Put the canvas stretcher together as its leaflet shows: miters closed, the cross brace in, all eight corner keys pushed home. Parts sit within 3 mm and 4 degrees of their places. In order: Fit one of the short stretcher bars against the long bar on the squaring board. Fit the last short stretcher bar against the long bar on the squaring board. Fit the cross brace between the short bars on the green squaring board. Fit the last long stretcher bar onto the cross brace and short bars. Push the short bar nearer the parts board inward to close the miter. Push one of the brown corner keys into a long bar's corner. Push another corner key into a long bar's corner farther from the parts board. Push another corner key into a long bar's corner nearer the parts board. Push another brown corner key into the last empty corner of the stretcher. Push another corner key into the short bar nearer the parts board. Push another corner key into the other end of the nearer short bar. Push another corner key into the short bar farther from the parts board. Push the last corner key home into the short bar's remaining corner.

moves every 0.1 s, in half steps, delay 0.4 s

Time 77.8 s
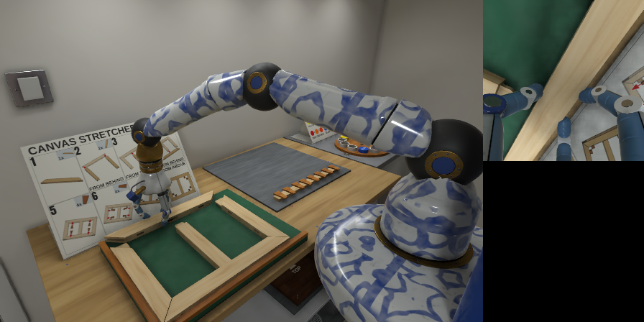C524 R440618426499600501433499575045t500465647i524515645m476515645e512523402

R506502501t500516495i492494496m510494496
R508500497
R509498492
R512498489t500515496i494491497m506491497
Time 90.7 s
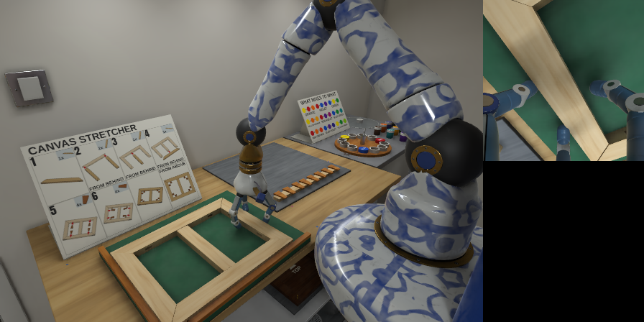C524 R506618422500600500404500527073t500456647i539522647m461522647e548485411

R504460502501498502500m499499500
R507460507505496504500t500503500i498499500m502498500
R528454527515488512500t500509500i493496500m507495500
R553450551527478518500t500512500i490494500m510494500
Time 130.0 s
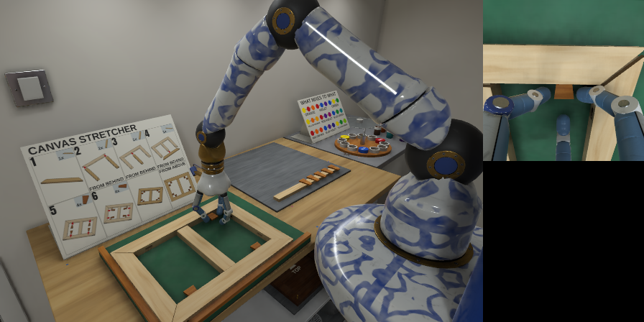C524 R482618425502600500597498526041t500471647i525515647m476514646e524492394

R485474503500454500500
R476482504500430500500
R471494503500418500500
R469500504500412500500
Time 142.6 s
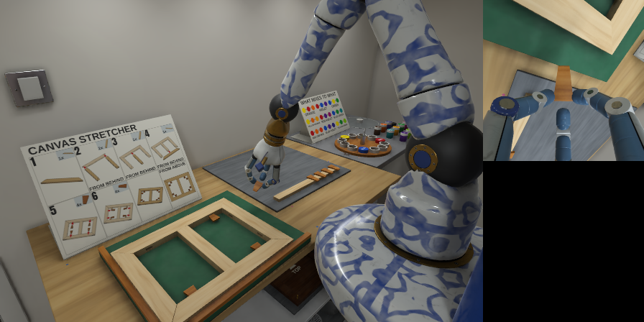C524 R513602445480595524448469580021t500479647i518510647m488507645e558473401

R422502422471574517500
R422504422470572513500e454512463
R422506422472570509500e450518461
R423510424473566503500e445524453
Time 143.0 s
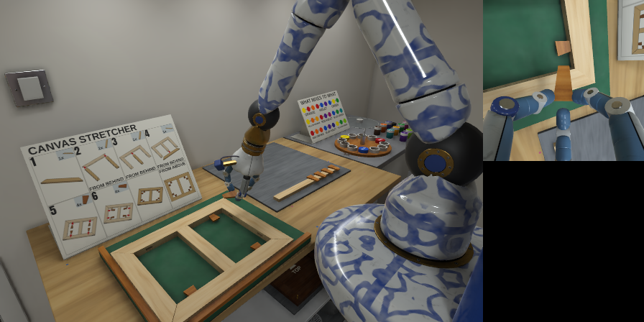C524 R496602428476595519505481598021t500479647i518510647m488507645e547473391

R423514424474562498500e441532451
R421516425474558491500
R422520427477556484500
R426524429482552481500
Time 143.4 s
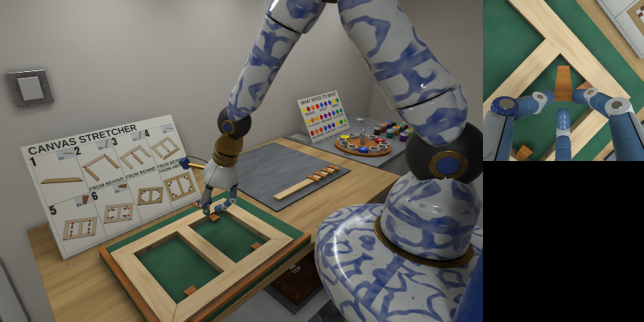C524 R479603412476596514558502581021t500479647i518510647m488507645e536475381

R433526436485546481500
R456526460489530488500
R478526481496514493500
R491516494499506498500
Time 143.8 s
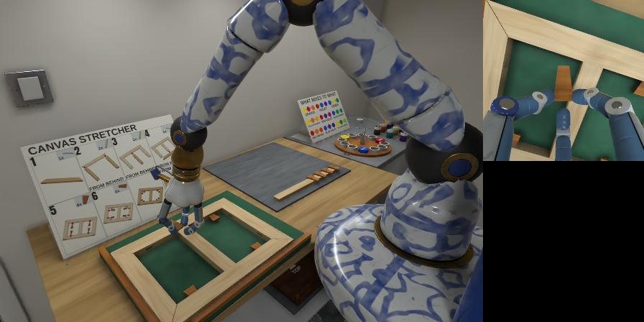C524 R462606395488599506589508546021t500479647i518510647m488507645e522485371

R499506498
hold
hold
R494510506501498497500
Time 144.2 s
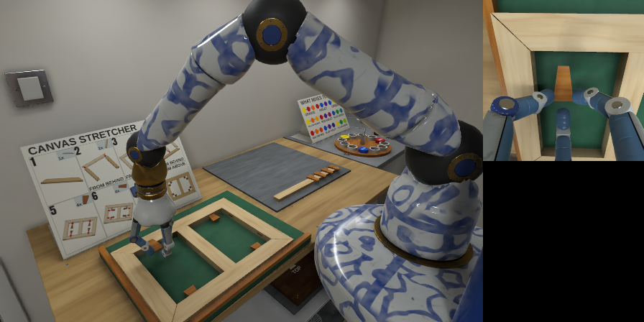C524 R452612385500600501597500523021t500479647i518510647m488507645e512497365

R491520511499498496500
R493524512
R496520508
R496512505i496496498
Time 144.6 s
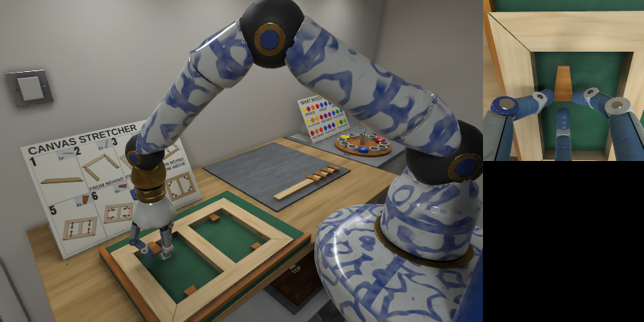C524 R452613385499600501598500522021t500479647i518510647m488507645e511497365

R496506505
R496502505
R498500504
R497502502502500499500
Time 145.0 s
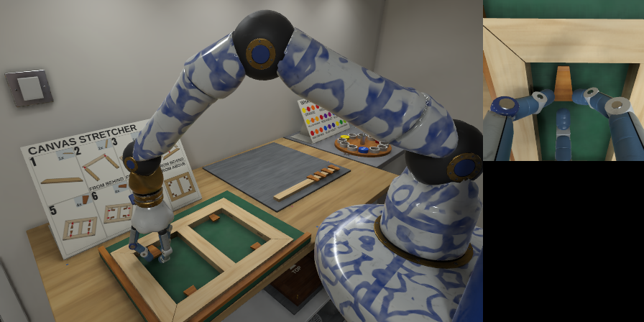C524 R450618387502600500597498523021t500479647i518510647m488507645e508502366

R497502502
R498500504
R496498505
hold
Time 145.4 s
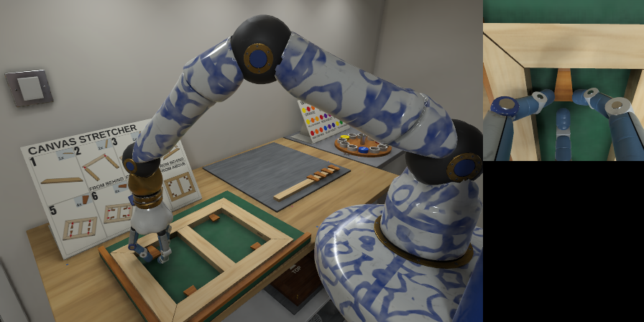C524 R449619388502600500597498523021t500479647i517511647m488507645e508503367

hold
hold
R496500508
R488498515500498500500
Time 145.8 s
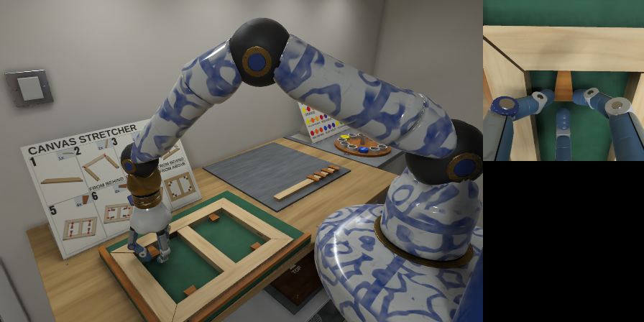C524 R449619389502600501597498523021t500479647i517511647m488507645e507504367

R487500516
R489500512
R493498507
hold
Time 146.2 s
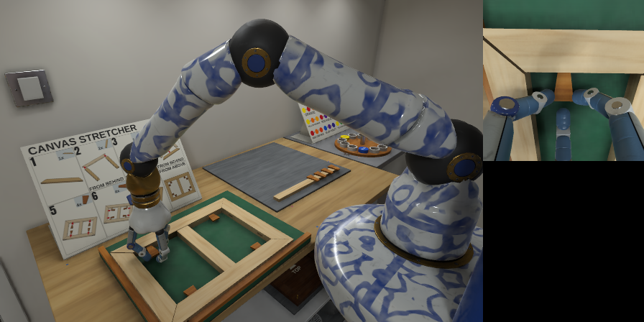C524 R448619389502600501597498523021t500479647i517511647m488507645e507505367

R499500503
hold
hold
hold
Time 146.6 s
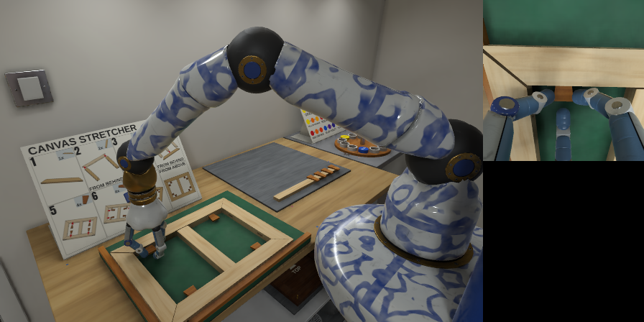C524 R445619392502600501597498524021t500479647i517511647m488507645e506507369

hold
Rt500502499i498497499
Rt500501500i499500500
Rt500499500i501501500m499501500
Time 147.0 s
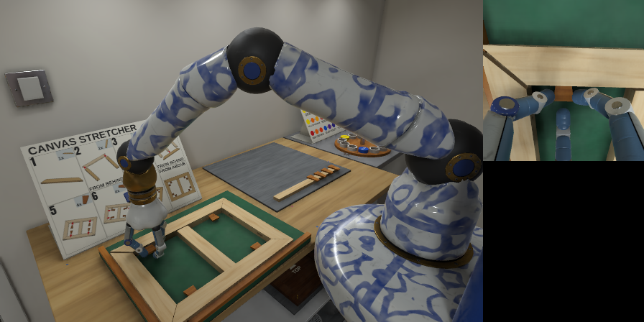C524 R445619392502600501597498524021t500479647i517511647m488507645e506507369

Rt500498500i502501500m498501500
Rt500497500i502501500m497502500
Ri502501500
Rt500499500m495503501
Ri501500500
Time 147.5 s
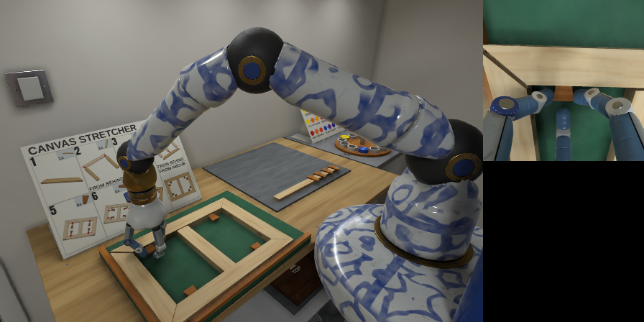C524 R445619392502600501597498524023t500478647i518512647m487507645e506507369

R500496500t500496500i504502500m492505502
R502492499t500491500i509504500m489507501
R501486497t500486500i513507500m485509501
R501476497t500485499i514508499m485509500
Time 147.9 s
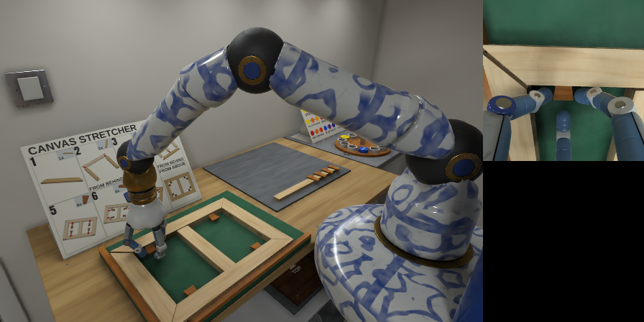C524 R445619392502600501597498524029t500476647i520513647m483509645e506507369

R502470499500498500500t500489500
R503468501
R502470506500482500500t500498500i503501500
R498474516500452500500
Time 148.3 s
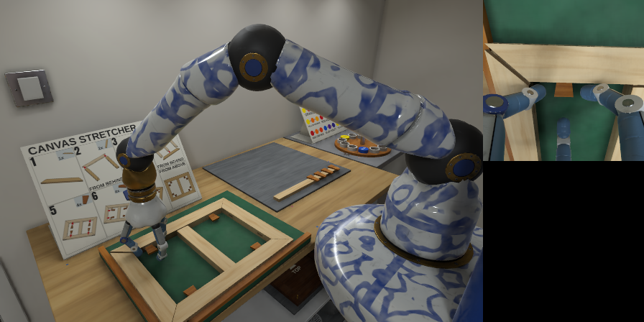C524 R445616392502600501597498524054t500464647i530518647m470517647e506506369

R498482526500428500500
R498492530498416501500
R499498532498412501500
R499502532501412502500
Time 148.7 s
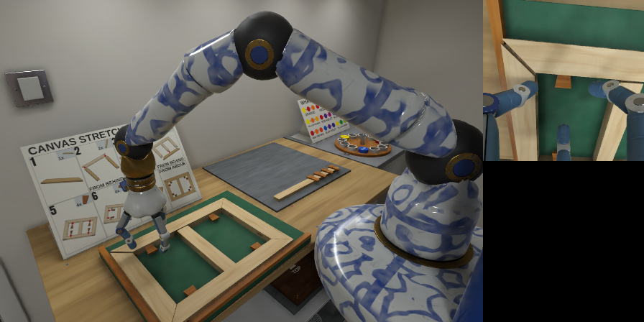C524 R446610393502600501594498534071t500456647i538522646m462522646e509502369

R499502532501410502500
R499502532501410502500e509510549
R498502533501410502500e509512549
R498502533501408502500e509512542
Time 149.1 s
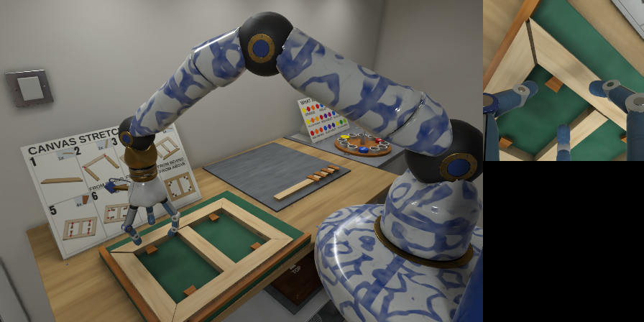C524 R445608399501600500555499584072t500456647i538522646m462522646e510502377

R498500530501412502500
R500500529501418502500
R501502523500432500500
R498500516500454500500
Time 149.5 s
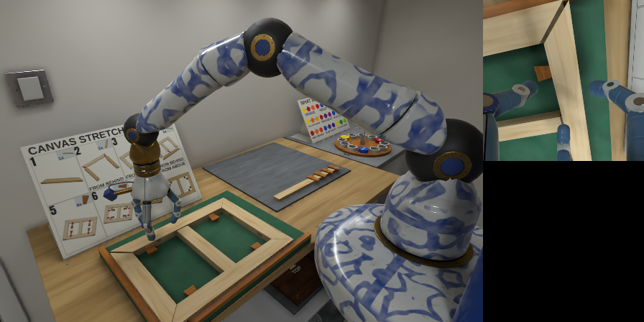C524 R445609406501600500489500599072t500456647i538522646m462522646e512504386

R498510508500474500500
R501528504
R501536502
R502532499
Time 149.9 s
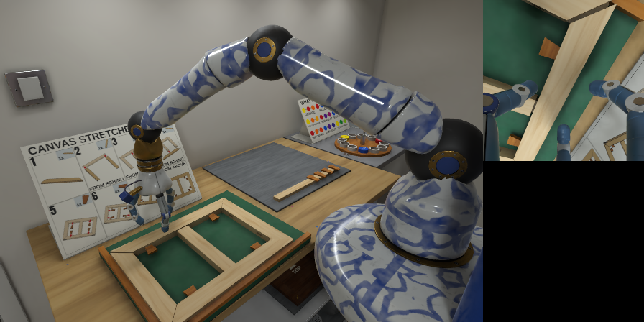C524 R445610412501600500438501578072t500456647i538522646m462522646e514506393

R501522497
R500512500
R502506499
R506502494
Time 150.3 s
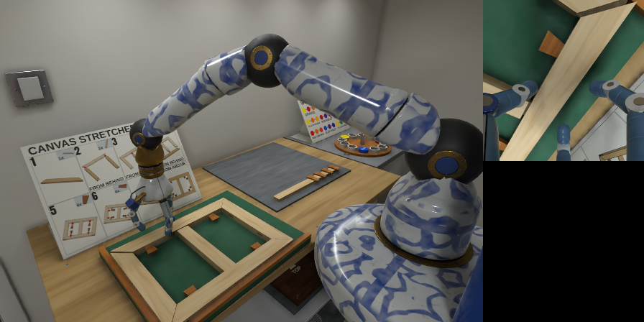C524 R445615412501600499432501573072t500456647i538522646m462522646e513510395

R507498493
R507498493
R507500493
hold
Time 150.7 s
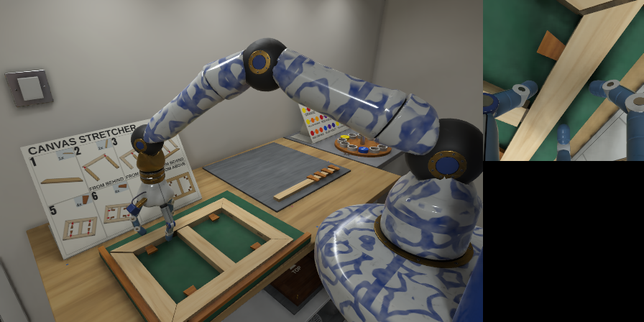C524 R445618412501600500432501573072t500456647i538522646m462522646e512512395

hold
hold
hold
hold
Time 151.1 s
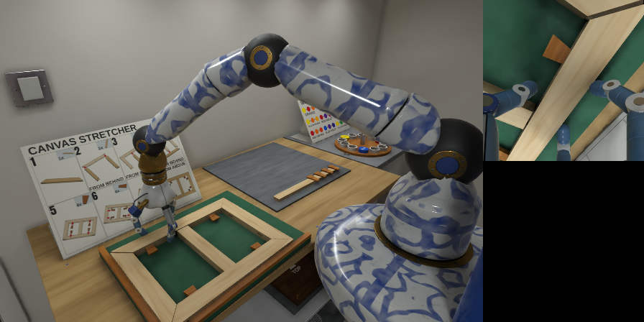C524 R447618411500600500432501573072t500456647i538522646m462522646e513510395

R503498498
R504498495
R504500495
hold
R502500499
hold
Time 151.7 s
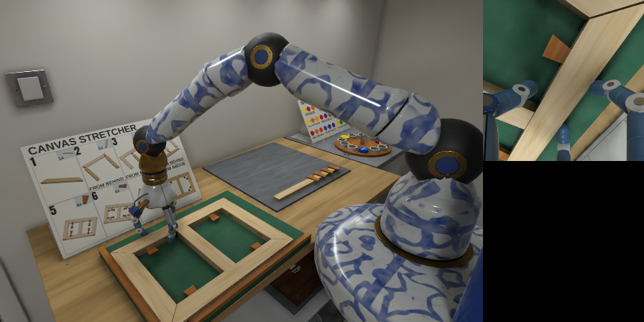C524 R447618410501600500432501573072t500456647i538522646m462522646e513509394

Rm499499500
Rm499498500
R498498501
R496496505i500499500
R496486505
R498472504
R499464503m501501500
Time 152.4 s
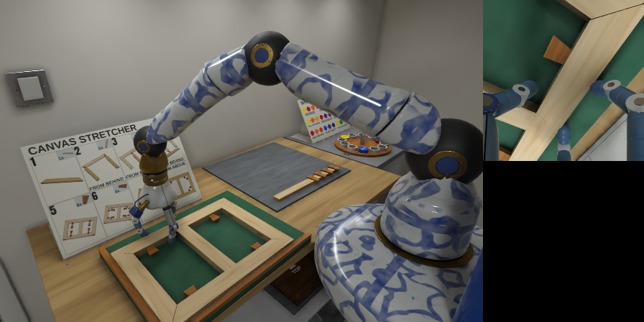C524 R447618410501600500432501573072t500456647i538523646m462523646e513509394

R502462503501498502500
R522466512504496507500t500506500i495498500m505498500
R549464527509490513500t500511500i490495500m510495500
R577468540515484519500t500512500i490494500m510494500
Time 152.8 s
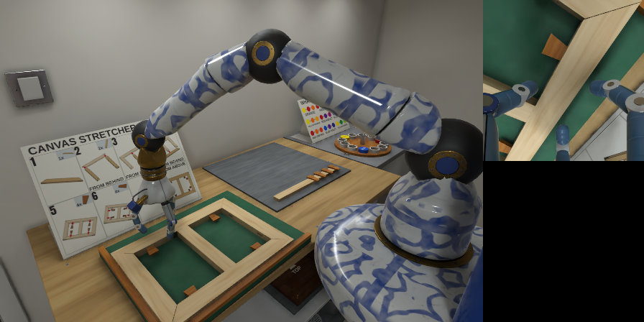C524 R447614411500600500432501573072t500456647i538522646m461521646e513508394

R595474549519480521500t500512500i490494500m510494500
R604482555521480520500t500501500i498499500m502499500
R605486557519478514500t500505498i493496498m506496498
R603490557517476508500t500504500i496498500m503498500
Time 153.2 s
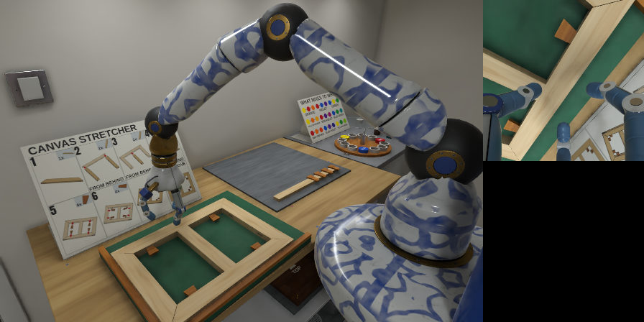C524 R453606415493600504428492569058t500464647i532519647m468519647e520498395

R604494558517476501500t500504500m503498500
R604496558516476494500t500499501i501500501m499500501
R601498558513476491500t500504499i494497498m506497498
R602500559514476488500t500501500i499499500m501499500
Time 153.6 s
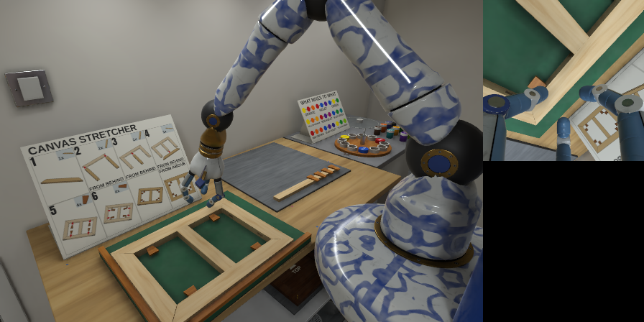C524 R475602427478596516420473554041t500471646i525514646m475514646e537481395

R602500559514476486500t500503499i496498499m503498499
R601502558512476485500t500506498i493496497m507496497
R602502559510476486500t500499501i501501501m500501501
R603504561510476486500
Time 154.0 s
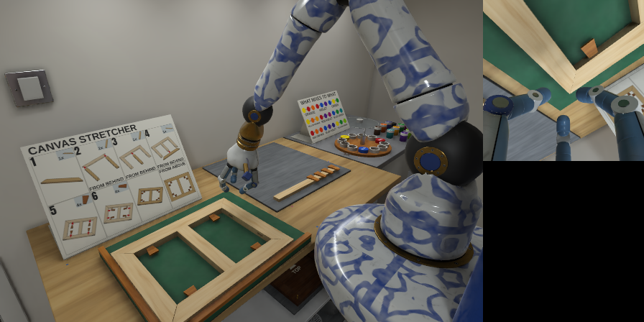C524 R498601440477595522411470535034t500475646i521512646m478512646e550475399

R602508559508478487500
R601512558507478488500m498501501
R601514558503478491500
R598514557503480493500
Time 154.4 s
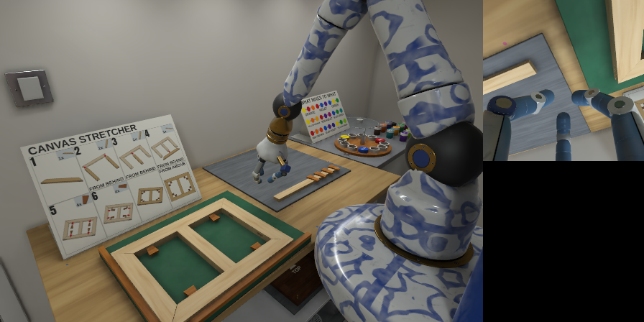C524 R521602453482595525404477515028t500477646i519511645m481511645e562474403

R595518557501482494500
R592520554499482496500
R587522550499484498500
R571520542499486498500
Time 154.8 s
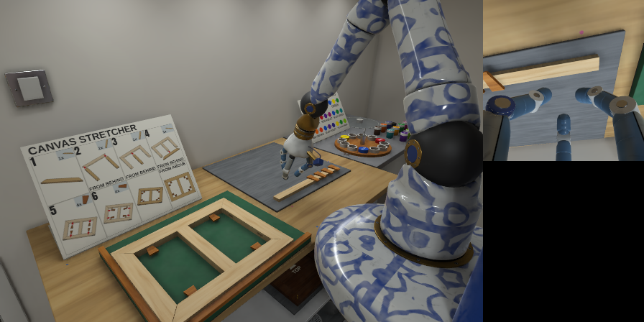C524 R543605465484595525401484497034t500475647i522513647m478513647e578476411

R548514528499490498500
R524506515500496500500
R511502505
hold
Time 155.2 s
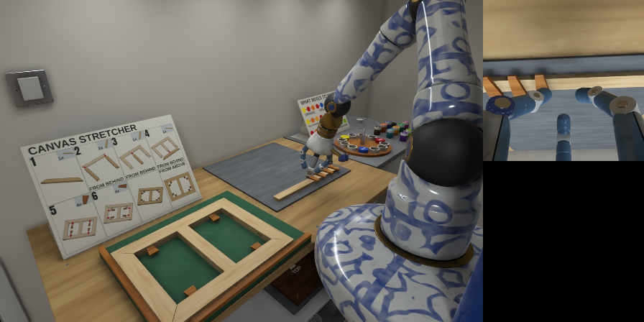C524 R562610476483596522402486484034t500475647i522513647m478513647e600485418

hold
hold
R494518480
R490536463
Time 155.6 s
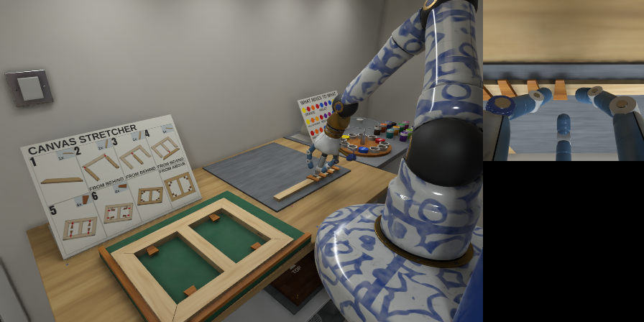C524 R567611478482596521403486481034t500475647i522513647m478513647e608490420

R492536474
R497526492
R498516501
R495508503
R493502507
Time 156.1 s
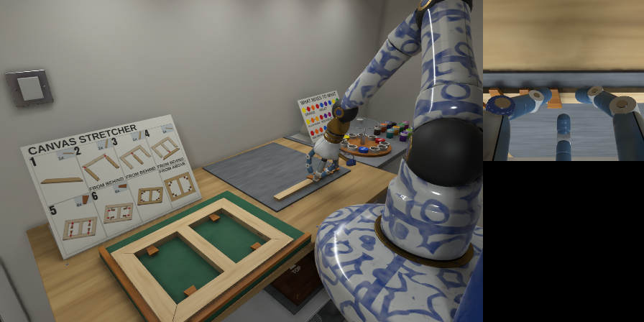C524 R566615474482596521403486481034t500475647i522513647m478513647e604489421

R492500510
R491498511
R492498510
hold
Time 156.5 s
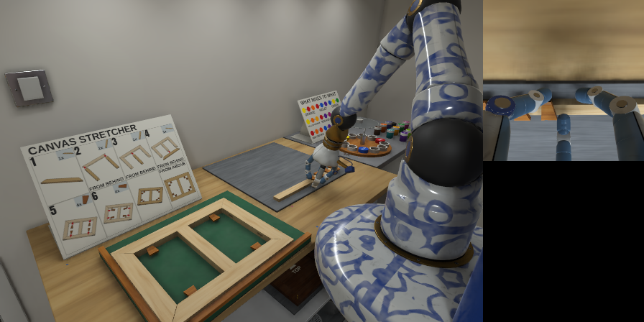C524 R565619474482596521403486481034t500475647i522513647m478513647e602491423

R498498501
R499488498
R501478502499500498500
R498482518489500491500e512514507
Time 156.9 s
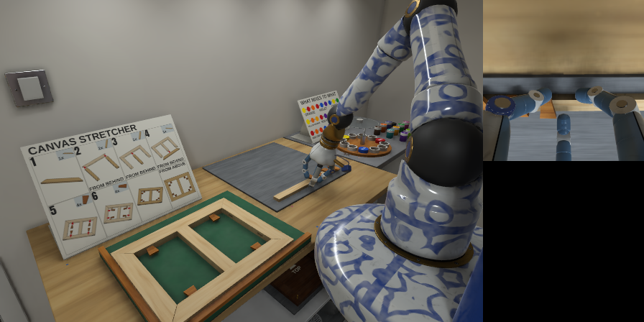C524 R563619476483596521403486481034t500475647i522513647m478513647e601492424

R493492536478500481500
R489502545473500477500
R489510541474500479500
R492514524484500487500
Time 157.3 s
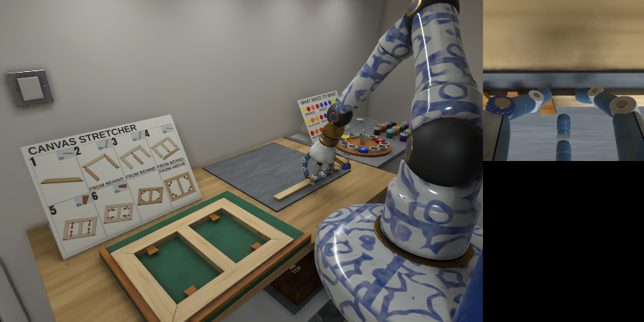C524 R563617476483596521403487481034t500475647i522513647m478513647e602491423

R497514507494500494500
R498506497
R494502494
R492500496
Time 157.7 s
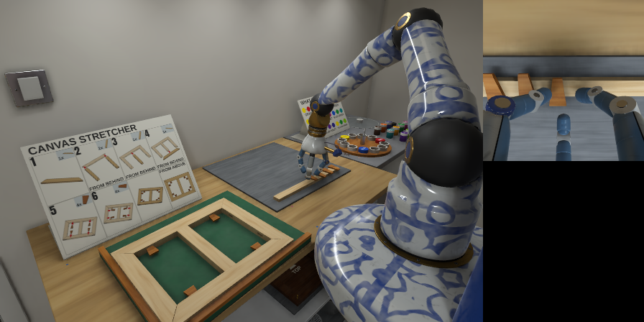C524 R562617484498600502402498483034t500475647i522513647m478513647e598501431

R494500494
hold
R500498500
R502492506
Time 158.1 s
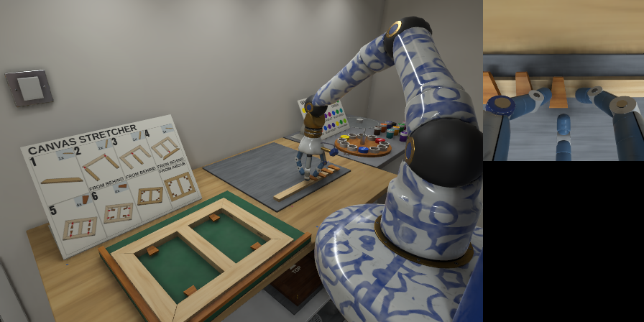C524 R561619484500600499402500483034t500475647i522513647m478513647e596503433

R502488511
R497492517
R492496520
R494498513
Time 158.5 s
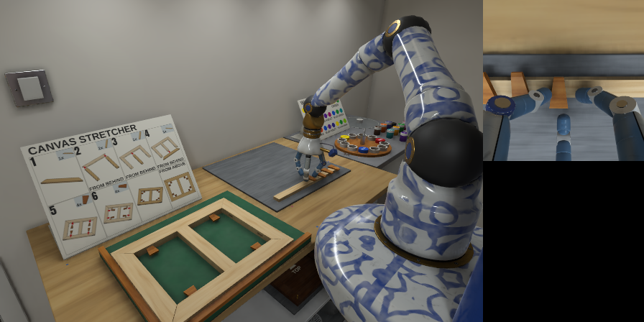C524 R561618484500600500402500483034t500475647i522513647m478513647e596503432

hold
hold
hold
R497506502500502500500
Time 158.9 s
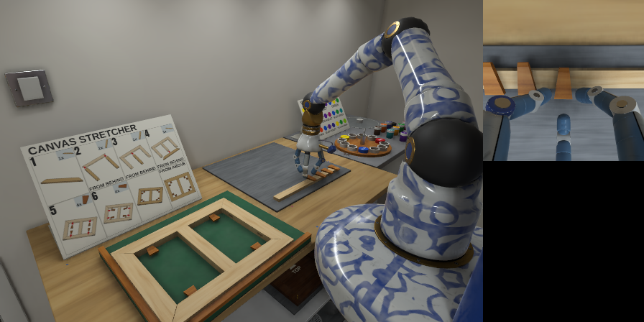C524 R560617487500600499402500483034t500475647i522513647m478513647e595504433

R495512503
R497514502
R498512501
R500508500
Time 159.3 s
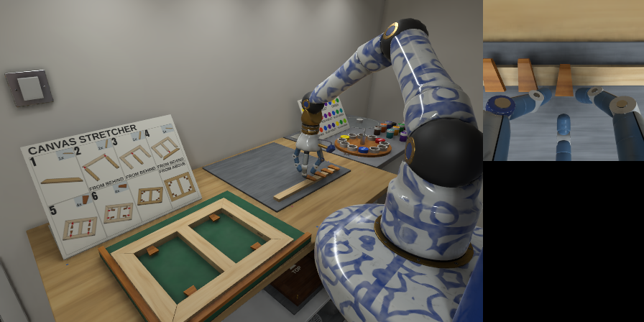C524 R560617488500600499402500483034t500475647i522513647m478513647e595504433

R500504500
R500502500
Rt500503500i497498500m503498500
Rt500506500i496497500m504497500
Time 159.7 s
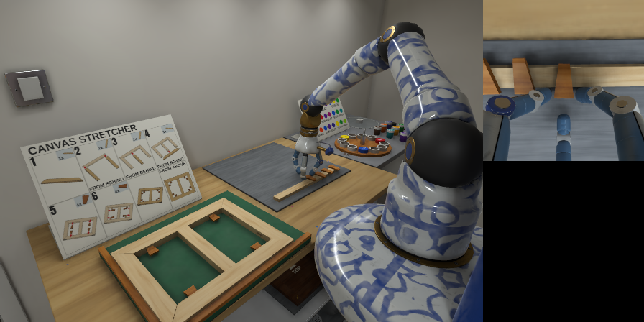C524 R559619488500600499401500483034t500475647i522513647m478513647e594506435

Ri495497500m505497500
Rt500506500i495497500m505497500
Rt500500499i500499500m505497500
Rt500503499i496497498m502499499
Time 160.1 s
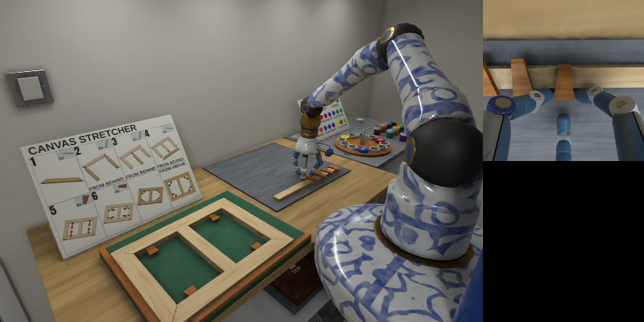C524 R559620488500600499401500483031t500476647i520512647m479512647e594507435

Rt500505498i494495497m503498498
hold
hold
hold
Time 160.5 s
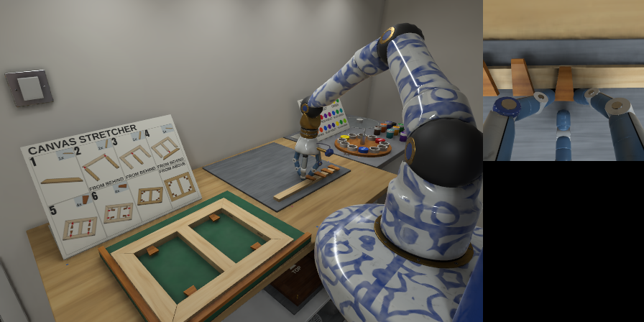C524 R559620488500600499401500483024t500479647i519512648m485509647e594507435

R498484501i496494498
R496468498503500501500
R485456481508494502500
R474450462515486504500
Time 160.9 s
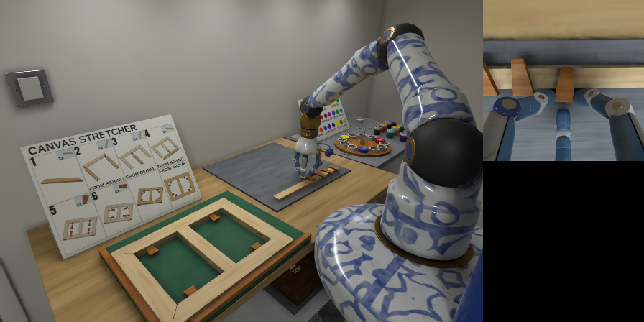C524 R559620488500600499401500483021t500480647i517512647m487507645e594507435

R459450436523476506500e497418445
R447456413531468506500e478406431
R438466400528464506500e457414428
R436474396521460503500
